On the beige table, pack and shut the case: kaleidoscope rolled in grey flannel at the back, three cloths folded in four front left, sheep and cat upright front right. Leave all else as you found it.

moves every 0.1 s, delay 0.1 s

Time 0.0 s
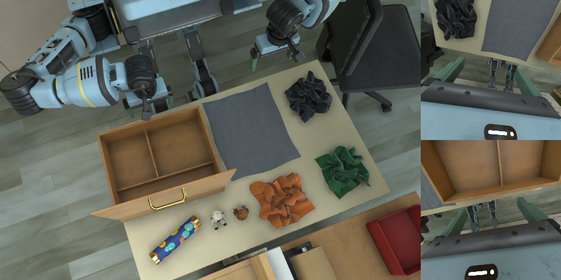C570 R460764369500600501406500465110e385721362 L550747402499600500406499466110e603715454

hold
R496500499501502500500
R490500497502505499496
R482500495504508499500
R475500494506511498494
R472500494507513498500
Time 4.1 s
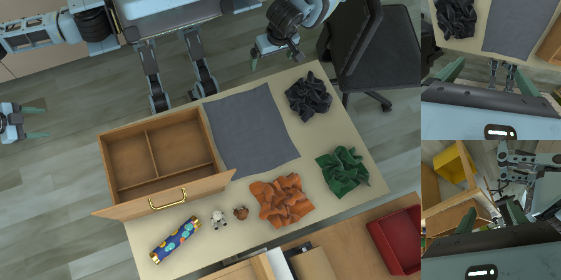C570 R377773362563572531474482595067e331751418 L550747403499600499406499465110e603715454

B515483527
R499502497500500500500 B519478533
B519478532
B514483525
B506492512
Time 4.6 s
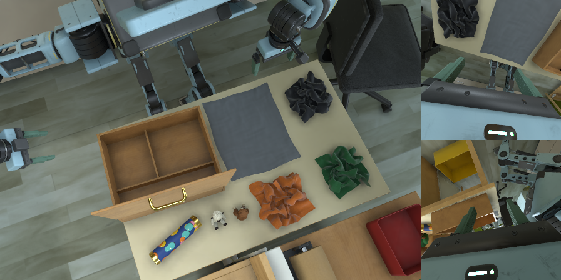C570 R383774340559572537464482592067e332751393 L551747399499600500410499455110e599715457

hold
B500501500
B501500502
B502498504
B502496504
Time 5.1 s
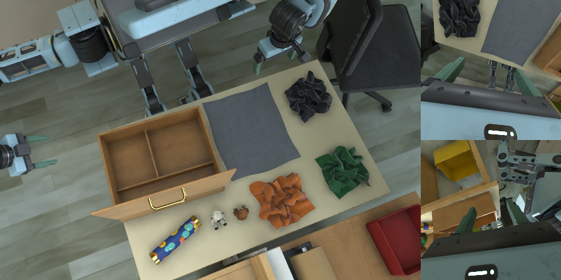C570 R385774339558572538463483591067e332751390 L552747400499600499411499454110e599715458

B503496505
B504495507
B504495508
B504494508
B505494509
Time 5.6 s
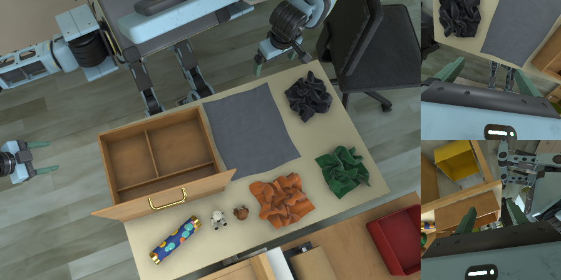C570 R387773334558572539460483590067e333751384 L552747399499600499412499452110e597715458

B506494510
B506493510
B506492511
B506492512
B506493512
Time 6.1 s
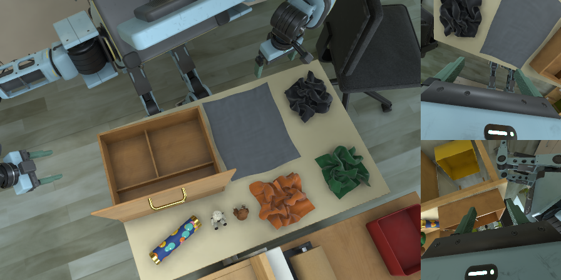C570 R390773327556572541457483588067e334751374 L552747399499600499414499449110e595715459

B506492512
B507492512
B507492512
B507492512
B507492512
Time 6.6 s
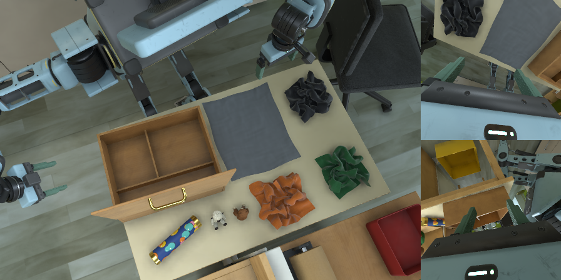C570 R394773318554572544453483586067e336751363 L553747398499600499417499445110e593715460

B506492512
B506492512
B506492511
B506493511
B506493511
